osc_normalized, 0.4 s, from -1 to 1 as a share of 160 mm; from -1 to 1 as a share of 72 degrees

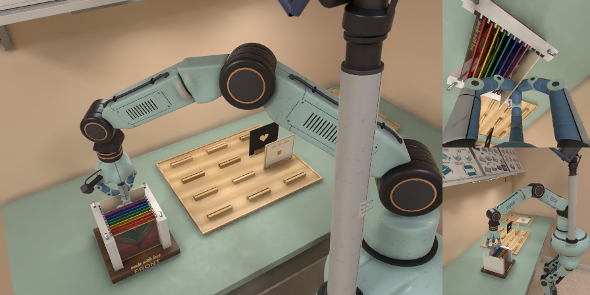R 416 485 156, 7 -1 -100, 100 0 7, 5, tips 0 -11 133, 8 6 133, -8 6 133. Base. Camera -340 584 876, 69 -37 -62, -49 -87 -4

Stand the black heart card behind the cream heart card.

[0.090, -0.456, 0.229, -0.002, 0.003, 0.000, 0.50, 0.000, -0.075, -0.004, 0.072, 0.036, -0.002, -0.071, 0.043, -0.002, 0.000, 0.000, 0.000]
